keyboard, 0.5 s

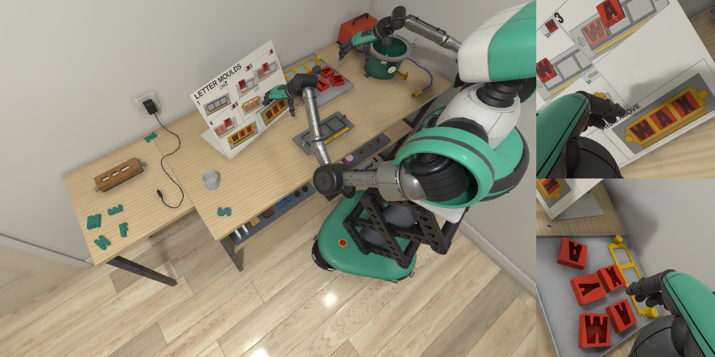R 369 749 1009, 1 100 8, -95 -1 30, 96, tips 15 -12 123, 21 106 124, 4 106 125, -13 107 122, -28 104 102. L 44 784 764, 0 100 0, 77 0 -64, 96, tips 15 12 123, 21 -106 124, 4 -106 125, -13 -107 122, -28 -104 102. Base. Camera 1713, -1 88 48, 100 1 0

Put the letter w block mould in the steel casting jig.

R> a29 r10 s29 k3 q8
